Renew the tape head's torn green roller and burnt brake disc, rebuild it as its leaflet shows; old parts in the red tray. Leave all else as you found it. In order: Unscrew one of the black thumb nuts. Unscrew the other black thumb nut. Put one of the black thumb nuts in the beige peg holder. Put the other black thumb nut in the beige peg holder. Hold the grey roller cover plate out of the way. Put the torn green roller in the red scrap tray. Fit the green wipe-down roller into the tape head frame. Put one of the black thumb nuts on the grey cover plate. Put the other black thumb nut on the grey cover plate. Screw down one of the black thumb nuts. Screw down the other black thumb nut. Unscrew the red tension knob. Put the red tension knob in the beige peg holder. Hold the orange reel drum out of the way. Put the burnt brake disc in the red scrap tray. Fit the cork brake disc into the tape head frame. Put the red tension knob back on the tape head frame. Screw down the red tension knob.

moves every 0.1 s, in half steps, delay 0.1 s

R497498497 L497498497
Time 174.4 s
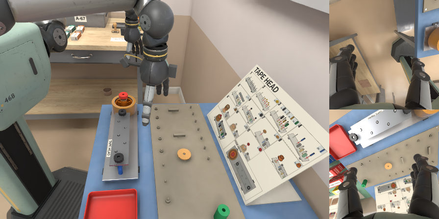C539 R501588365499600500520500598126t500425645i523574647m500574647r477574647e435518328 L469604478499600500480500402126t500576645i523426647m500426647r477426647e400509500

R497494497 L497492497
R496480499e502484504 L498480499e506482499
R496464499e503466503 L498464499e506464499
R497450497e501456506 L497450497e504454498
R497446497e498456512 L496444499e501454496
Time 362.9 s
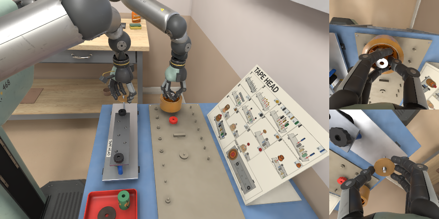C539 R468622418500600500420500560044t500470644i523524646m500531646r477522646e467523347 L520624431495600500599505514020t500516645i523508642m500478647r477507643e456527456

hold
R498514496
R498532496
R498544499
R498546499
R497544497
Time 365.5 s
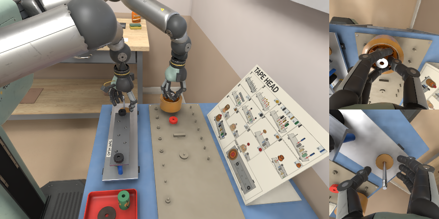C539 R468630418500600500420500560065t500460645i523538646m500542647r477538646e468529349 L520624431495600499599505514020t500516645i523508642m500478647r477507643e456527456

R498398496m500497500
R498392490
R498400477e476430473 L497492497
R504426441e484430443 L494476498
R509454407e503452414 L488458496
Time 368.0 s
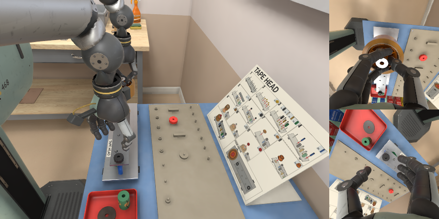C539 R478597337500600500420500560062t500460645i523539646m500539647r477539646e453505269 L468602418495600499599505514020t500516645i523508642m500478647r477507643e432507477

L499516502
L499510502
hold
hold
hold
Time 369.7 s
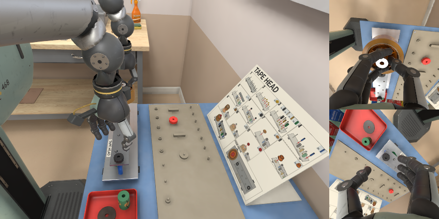C539 R478597337500600500420500560062t500460645i523539646m500539647r477539646e453505269 L468609419495600500599505514020t500516645i523508642m500478647r477507643e435511478

hold
L498516499
L500536500
L500546500
L498542499
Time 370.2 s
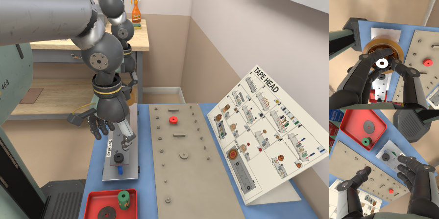C539 R478597337500600500420500560062t500460645i523539646m500539647r477539646e453505269 L468613419495600500599505514020t500516645i523508642m500478647r477507643e437514478

L497532500
L497522500
L497516500e507506495
L497516500
L498514499
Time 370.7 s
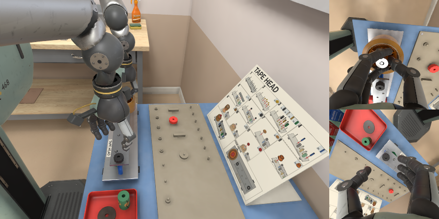C539 R478597337500600500420500560062t500460645i523539646m500539647r477539646e453505269 L468622419495600500599505513020t500516645i523508642m500478647r477507643e440518477

L498514499
L497508500
hold
hold
Lt500508500i500495500m500493500r500495500
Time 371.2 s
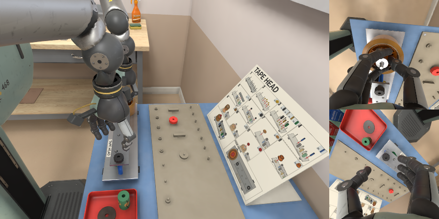C539 R478597337500600500420500560062t500460645i523539646m500539647r477539646e453505269 L468625419495600500599505513020t500516645i523508642m500478647r477507643e441520477

Lt500509499m500494500
hold
L498500499i500495501m500494500r500494502
Lt500500501i500494501m500498500r500493502
Lt500498501i500494502m500500499r500493502
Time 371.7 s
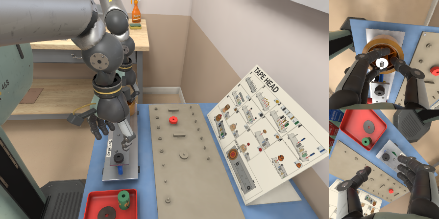C539 R478597337500600500420500560062t500460645i523539646m500539647r477539646e453505269 L468625419495600500599505513035t500524644i523503643m500471647r477501643e441520477

Li500493502m500502500r500493502
Lt500498500i500493502m500501500r500493502
Li500493502r500493502
Li500493501r500493501
Li500493501r500494501
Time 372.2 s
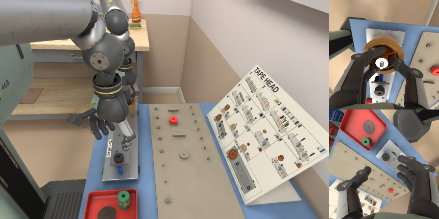C539 R478597337500600500420500560062t500460645i523539646m500539647r477539646e453505269 L469625419495600500599505513032t500522645i523493645m500472647r477490646e441520477

Li500493501
L497496500
L497486500500498497500
L498476499
R497498500 L497468500501500496500
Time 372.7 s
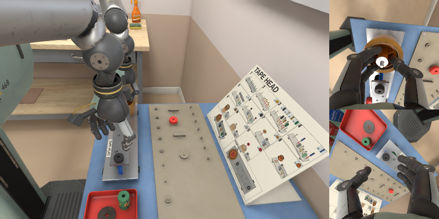C539 R478597337500600500420500560062t500460645i523539646m500539647r477539646e453505269 L469623419496600499599504514032t500522645i523486646m500472647r477486647e441519478

L497466500
L497462500501500496500
L497462500501500496500
L497474500501500496500
hold
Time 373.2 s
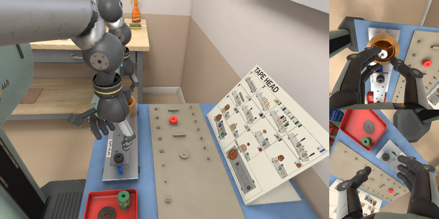C539 R478597337500600500420500560062t500460645i523539646m500539647r477539646e453505269 L468614419500600500599500514032t500522645i523485646m500472647r477486647e437515479

L498498499500500500500
hold
L500496500500496500500t500501500i500494500m500507500r500493500
L510484498500478500500t500505500i500490500m500503500r500490500e502490491
L525474495500454500500t500508500i500487500m500499500r500487500e504488485
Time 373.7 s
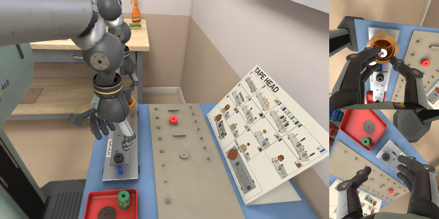C539 R478597337500600500420500560062t500460645i523539646m500539647r477539646e453505269 L469613419500600500598500517029t500522645i523483646m500475647r477483647e436514479

L552488490500430500500t500511500i500487500m500493500r500487500e523502475
L575508484499412502500r500491500e542520464
L586526483499404502500i500495500e551532459
L585534484500402500500e551540459
L581538486500402500500t500501500e550544458
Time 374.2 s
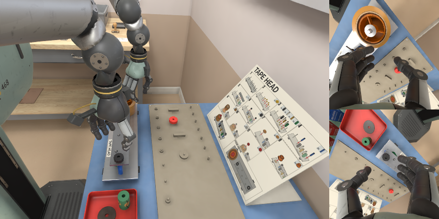C539 R478597337500600500420500560062t500460645i523539646m500539647r477539646e453505269 L487615415499600500561500579046t500533645i523469647m500469647r477469647e443516471

L577538485500404500500e545546457
L577540485500402500500e545550451
L579540485500402497500e542554452
L579540485500402497500e540552445
L574540488500406500500
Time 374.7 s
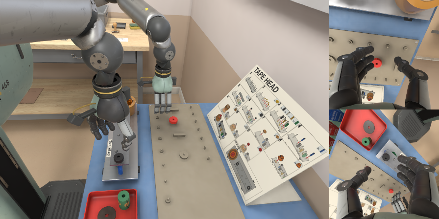C539 R478597337500600500420500560062t500460645i523539646m500539647r477539646e453505269 L509625411500600500474500596046t500533645i523469647m500469647r477468647e456529459

L560534490500422500500
L546526491500440500500e519534454
L524512496500468497500e510512472
L506502499
hold
